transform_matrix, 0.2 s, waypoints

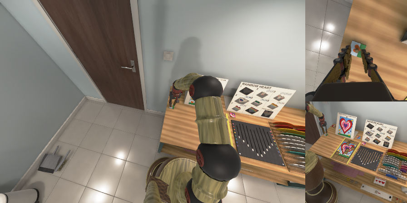R 628 234 42, 0 0 -100, 49 -87 0, 27. Base. Camera 46 221 904, 52 20 -83, 36 -93 0
matrix: 0.873 0.487 -0.005 0.628 0.487 -0.873 0.001 0.234 -0.004 -0.003 -1.000 0.042; gripper: 0.027
base: 0.000 0.000 0.000

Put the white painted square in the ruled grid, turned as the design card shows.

matrix: 0.873 0.487 -0.005 0.626 0.487 -0.873 0.000 0.232 -0.004 -0.002 -1.000 0.030; gripper: 0.000
